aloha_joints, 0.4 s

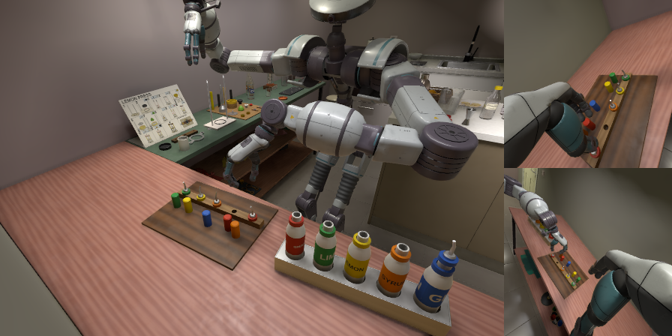R joints 96 73 -31 114 105 -95 2, 538 -363 516, 0 0 -100, 74 68 0, 119, tips 21 -14 152, 30 130 154, 6 130 155. L joints 95 46 -78 120 51 -74 55, 671 61 175, 0 0 -100, -94 34 0, 43, tips 21 -26 153, 33 -90 154, 9 -90 154. Torso joints 492. Base. Camera 1130 661 677, -55 -66 -52, -75 66 -4
[1.661, 0.794, -1.353, 2.088, 0.888, -1.290, 0.960, 0.36, 0.021, -0.026, 0.153, 0.033, -0.090, 0.154, 0.009, -0.090, 0.154, 1.673, 1.266, -0.535, 1.994, 1.827, -1.660, 0.040, 1.00, 0.021, -0.014, 0.152, 0.030, 0.130, 0.154, 0.006, 0.130, 0.155, 0.492, 0.000, 0.000, 0.000]

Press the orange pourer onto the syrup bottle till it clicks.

[1.655, 0.603, -1.390, 1.898, 0.858, -1.235, 0.895, 0.36, 0.022, -0.026, 0.154, 0.033, -0.090, 0.155, 0.009, -0.090, 0.154, 1.673, 1.266, -0.534, 1.994, 1.828, -1.660, 0.041, 1.00, 0.021, -0.014, 0.152, 0.030, 0.130, 0.154, 0.006, 0.130, 0.155, 0.491, 0.000, 0.000, 0.000]
